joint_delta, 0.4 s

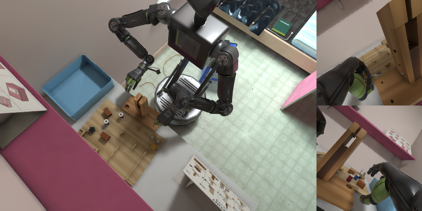R joints 61 50 -116 129 -46 -85 111, 442 -142 104, 76 9 -64, 64 7 77, 66, tips 15 6 125, 24 87 126, 6 88 126, -10 40 66, -21 39 60. L joints 21 31 -33 125 9 -76 50, 486 135 107, 28 -17 -94, -96 -4 -28, 0, tips 18 -38 106, 19 -54 107, 6 -45 65, -10 -42 58, -22 -41 52. Torso joints 405. Base. Camera 745 359 1261, -27 -24 -93, -67 74 1

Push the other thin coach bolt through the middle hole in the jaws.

R500500500499500500500500t500500500m500501500r500500500l500500500 L491435471493444478562501t500498499i500502499m500500500r500500500l501501500 B500500500
